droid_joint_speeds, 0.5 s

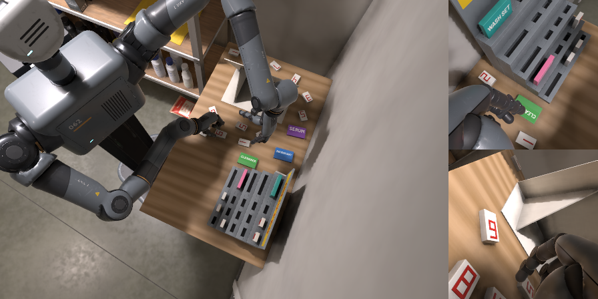R joints 55 1 -104 91 -2 -40 33, 281 303 51, 46 21 -86, -22 97 12, 25, tips 16 18 123, 26 75 124, 6 43 75, -13 40 67. L joints -46 128 29 111 131 -57 16, 414 338 235, -64 -19 -74, -77 16 62, 96, tips 17 13 122, 29 -106 123, 6 -107 125, -18 -107 121. Torso joints 779. Base. Camera 614 0 1145, -21 22 -95, 72 69 0

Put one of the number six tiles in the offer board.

[-0.05, -0.02, -0.01, -0.10, -0.05, 0.07, 0.01, 0.74, 0.000, 0.000, 0.000, 0.000, 0.000, 0.000, 0.000, 0.000, 0.000, 0.000, 0.000, 0.000, 0.00, 0.00, 0.00, 0.00, 0.00, 0.00, 0.00, 0.00, 0.000, 0.000, 0.000, 0.000, 0.000, 0.000, 0.000, 0.000, 0.000, 0.000, 0.000, 0.000, 0.000, 0.000, 0.000, 0.000]
